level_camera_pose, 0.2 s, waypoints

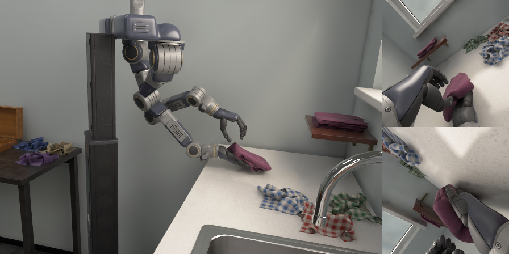R 266 422 1322, 79 -61 -9, 60 79 -7, 29, tips 55 104 74, 27 144 97, 4 153 102, -18 145 98, -40 123 85. L 203 390 1342, 32 95 -5, -94 32 13, 35, tips 15 -22 124, 21 -72 125, 4 -72 125, -12 -72 122, -27 -74 109. Base. Camera 1442, 1 25 97, 100 -5 0
R566606581579439491560579493029t500500500i500500500m500500500r500500500l500500500 L551598585532595495406532513035t500500500i500500500m500500500r500500500l500500500 B500500500

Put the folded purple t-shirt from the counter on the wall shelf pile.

R566605581579440491560580493030t500501501i500499500l500499500 L550595586531595496406531514035m500500499l499500500
